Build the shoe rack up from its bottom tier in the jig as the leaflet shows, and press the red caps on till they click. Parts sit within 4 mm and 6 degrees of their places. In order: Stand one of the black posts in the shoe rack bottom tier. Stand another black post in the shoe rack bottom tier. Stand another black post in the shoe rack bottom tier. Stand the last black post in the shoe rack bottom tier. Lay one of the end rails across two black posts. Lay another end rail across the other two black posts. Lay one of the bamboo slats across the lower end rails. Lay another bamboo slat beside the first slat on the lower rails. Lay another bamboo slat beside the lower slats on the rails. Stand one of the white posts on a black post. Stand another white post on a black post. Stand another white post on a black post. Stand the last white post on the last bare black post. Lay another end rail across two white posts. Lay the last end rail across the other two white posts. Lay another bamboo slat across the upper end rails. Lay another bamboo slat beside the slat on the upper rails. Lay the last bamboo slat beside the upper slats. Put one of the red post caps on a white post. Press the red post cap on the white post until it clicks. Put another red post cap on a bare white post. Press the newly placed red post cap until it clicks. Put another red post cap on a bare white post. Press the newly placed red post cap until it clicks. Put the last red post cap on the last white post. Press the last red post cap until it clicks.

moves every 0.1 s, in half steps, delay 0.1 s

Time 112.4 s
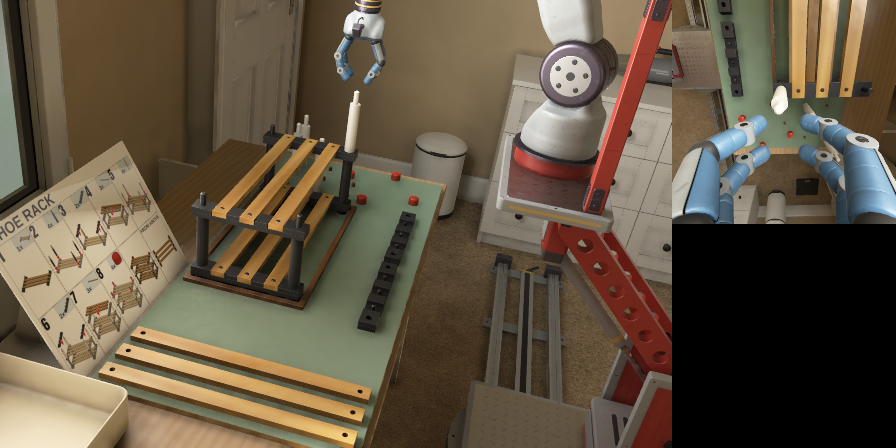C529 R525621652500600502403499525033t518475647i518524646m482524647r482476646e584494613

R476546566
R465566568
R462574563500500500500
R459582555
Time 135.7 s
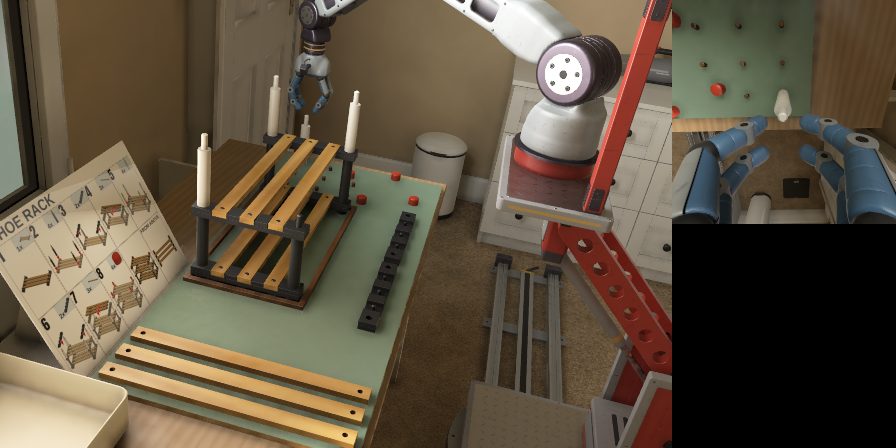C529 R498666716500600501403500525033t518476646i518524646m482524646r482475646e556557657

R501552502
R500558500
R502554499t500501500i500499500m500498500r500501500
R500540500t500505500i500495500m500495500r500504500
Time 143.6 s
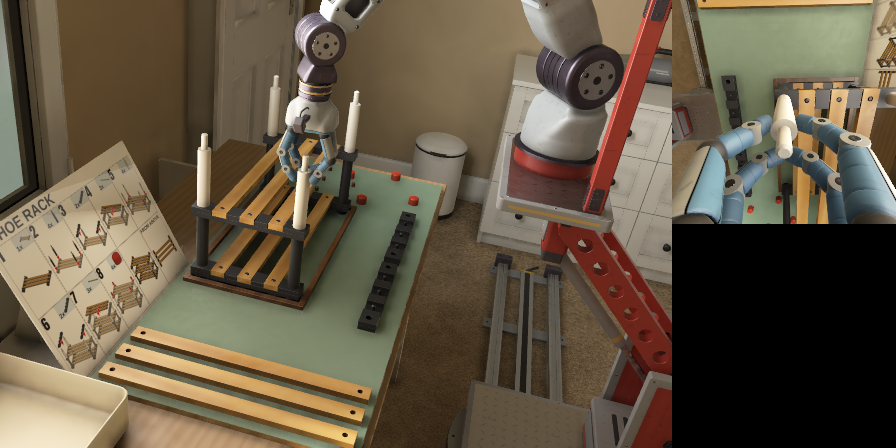C529 R500639550499600501403499525021t519482647i518519647m482508643r482494643e561507567

R500496500t500499500i500501500m500501500r500499500
Rm500501500r500499500
R500492500t500497500i500503500m500503500r500497500
R500482500t500494500i500506500m500511502r500489502
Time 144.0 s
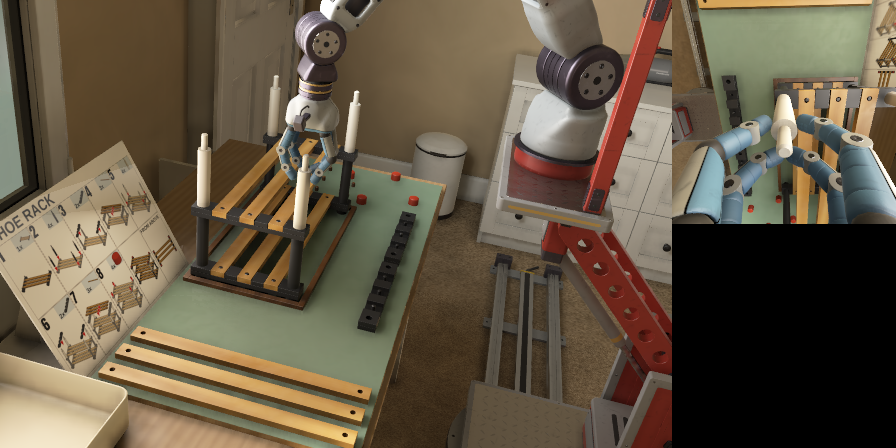C529 R500638550499600501403499525024t519480647i518520647m482509643r482492643e562506567

R500458500t500495500i500504500m500512503r500487503
R500438500t500501499i500499499m500507502r500491502
R501430502t500500499i500501500m500507502r500492502
R505436504t500496500i500504500m500509501r500491501
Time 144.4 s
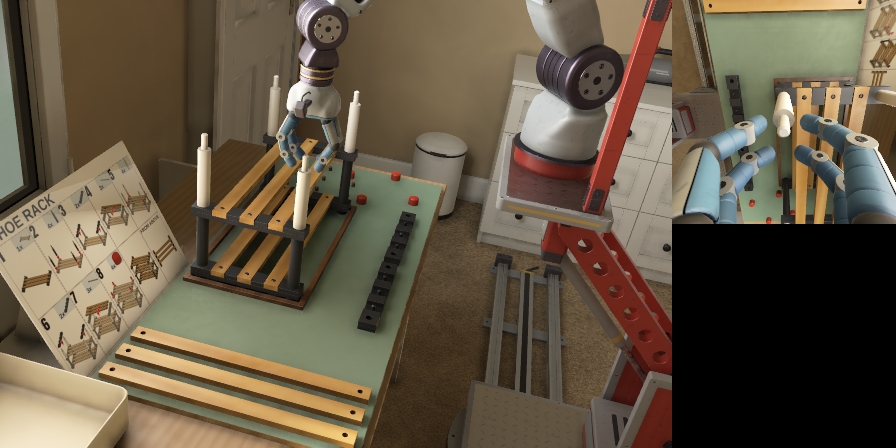C529 R500630550499600501403499525033t519476647i518524647m482519646r482481646e566502568

R516460514t500492501i500507500m500510501r500490501
R527492523
R536528534t500497500m500504500
R544552538r500498500
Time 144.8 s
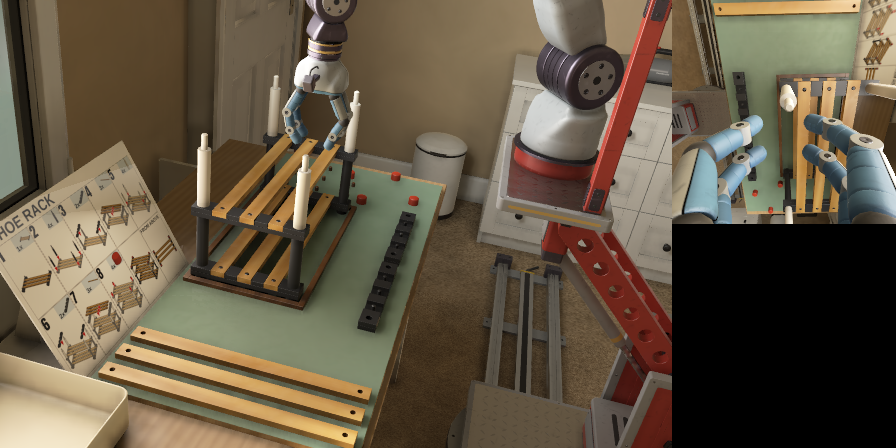C529 R504622553499600501403499525044t518470647i518529647m482529647r482471647e573498571

R550570537
R551582531
R550588525
R550590518
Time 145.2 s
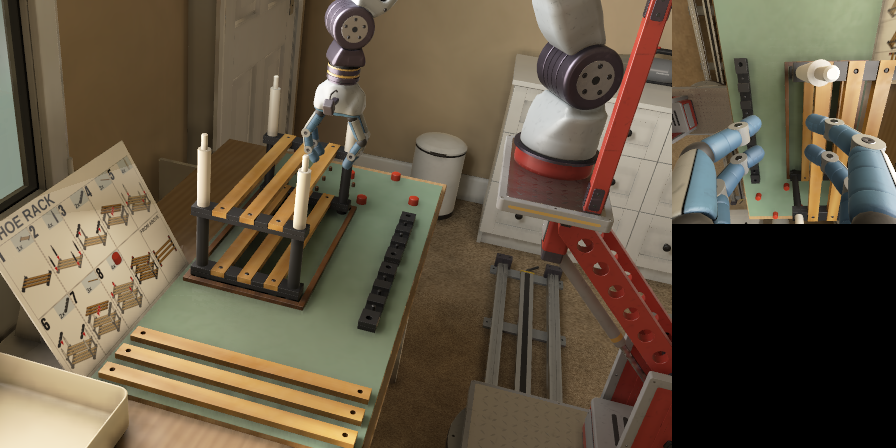C529 R514636560499600501403499525046t519469647i518531647m482530647r482469647e570499572

R549590509
R549590502
R549590492
R548590486
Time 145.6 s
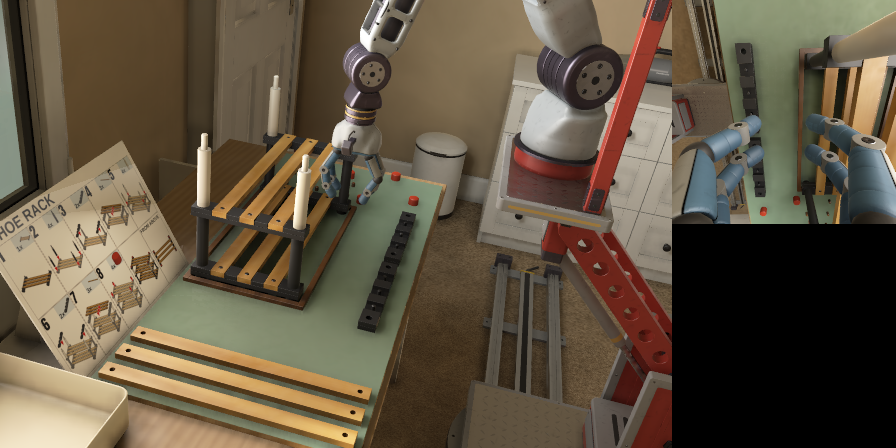C529 R524655563500600501403499525046t518469647i518531647m482531647r482469647e561506570

R547590481
R547588477
R546588472
R544586472
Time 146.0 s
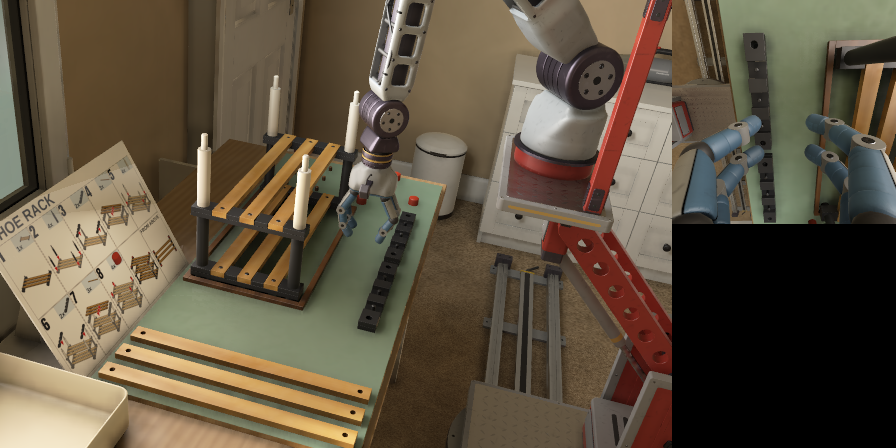C529 R534675559500600500403500525046t518469647i518531647m482531647r482469647e549519563

R537578476
R529566482
R516548487
R508530495
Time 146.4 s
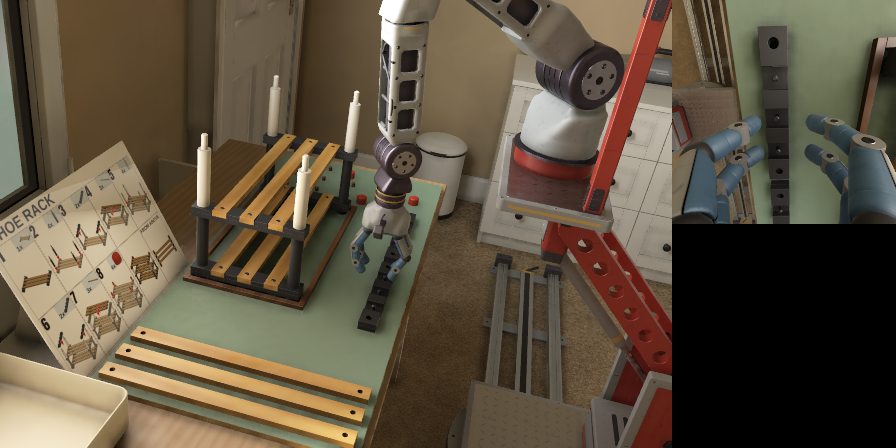C529 R542692553500600501403500525046t518469647i518531647m482531647r482469647e541535552

R503514498
hold
hold
hold
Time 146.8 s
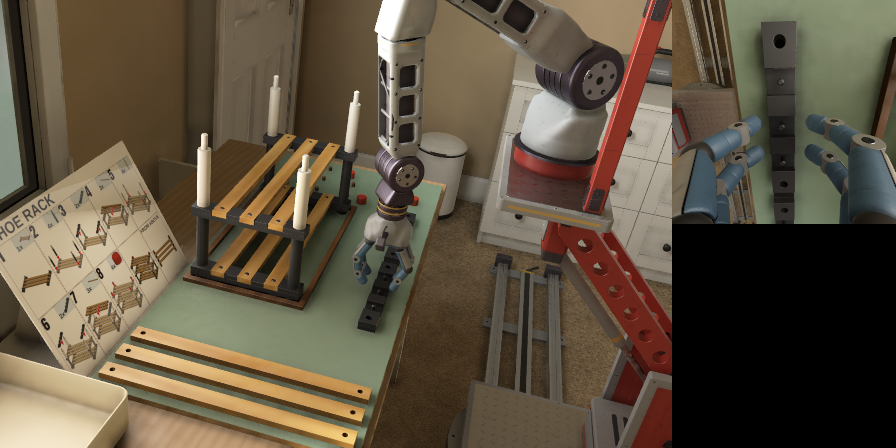C529 R543696552500600500403499525046t519469647i518531647m482531647r482469647e540539551

B500497500
B500488500
B500475500
B500462500
B500452500
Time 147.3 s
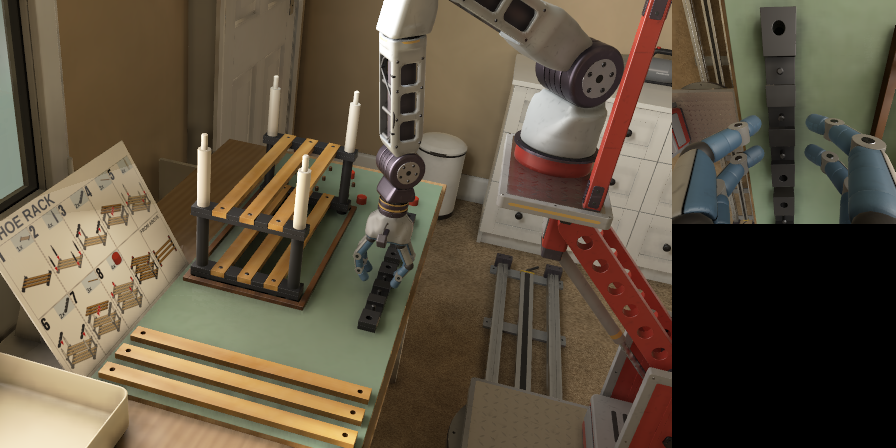C529 R544696557500600500403499525046t518469647i518531647m482531647r482469647e541539555

B500444501
B500438501
B500435500
B500436500
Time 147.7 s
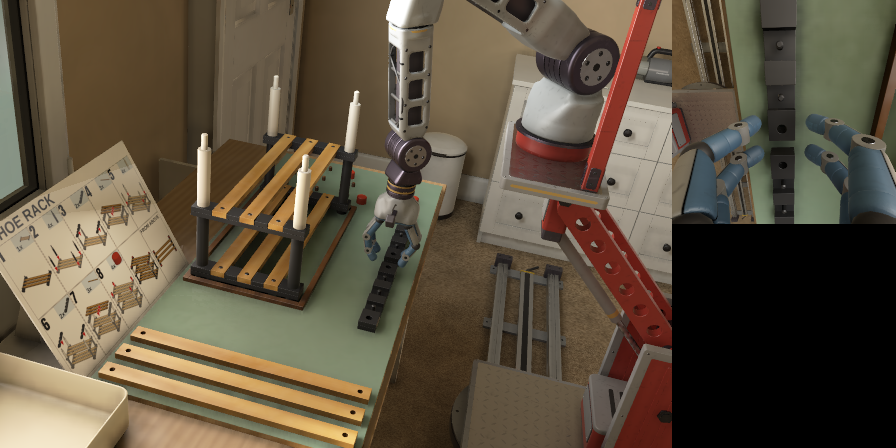C529 R550696579500600500403499525046t519469647i518531647m482531647r482469647e547539578

B500440500
B500446501
B500453501
B500464500
